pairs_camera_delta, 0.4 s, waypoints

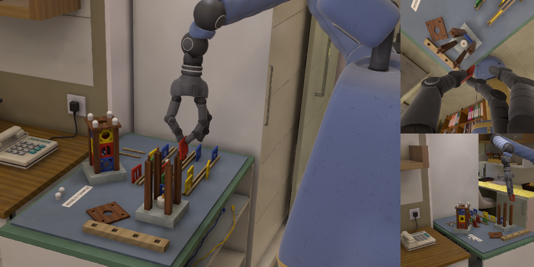R -46 6 1618, -12 97 20, 92 3 39, 21, tips 0 -12 177, 15 56 178, -15 8 177. Base. Camera 930, 4 -92 -39

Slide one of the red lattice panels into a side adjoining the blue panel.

position x=-22 y=-7 z=+3 rotation rx=+6.4 ry=-0.6 rz=+0.7 grip=-15 thumb thumb_x=+0 thumb_y=+2 thumb_z=-1 index index_x=+0 index_y=+1 index_z=+0 middle middle_x=+0 middle_y=-4 middle_z=-2 | base forward=+0 left=+0 turn_left=+0.0
